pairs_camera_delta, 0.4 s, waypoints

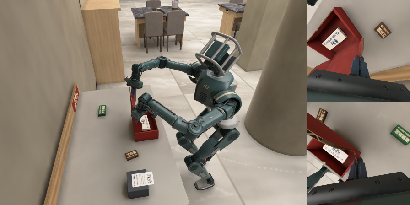R -154 -47 1427, -17 93 34, -87 -30 39, 2. L -105 114 1207, -27 62 73, -61 48 -63, 2. Base. Camera 1810, -1 -80 -61

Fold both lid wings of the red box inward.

R: position x=+15 y=+5 z=-4 rotation rx=-1.0 ry=+12.3 rz=+12.5 grip=-2 | L: position x=+12 y=-6 z=+11 rotation rx=+0.4 ry=-15.4 rz=-8.2 grip=-2
